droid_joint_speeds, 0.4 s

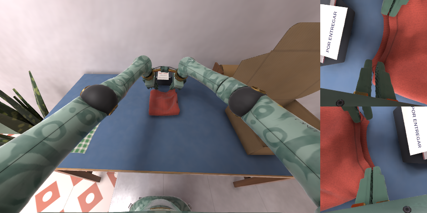R joints 86 8 -74 40 93 -72 -41, 726 -74 853, 35 27 -90, 94 -4 35, 1. L joints 85 -10 -39 16 66 -74 -57, 732 25 854, 34 -30 -89, -93 3 -36, 8. Torso joints 261. Base. Head 0 49. Camera 178 0 1293, 66 0 -75, 0 -100 0

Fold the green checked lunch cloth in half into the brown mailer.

[0.09, 0.17, 0.05, 0.29, 0.10, -0.25, 0.19, 0.81, -0.18, 0.28, 0.06, 0.82, 0.09, -0.60, 0.49, 0.82, 0.000, 0.000, 0.000, 0.000, 0.00, 0.00]
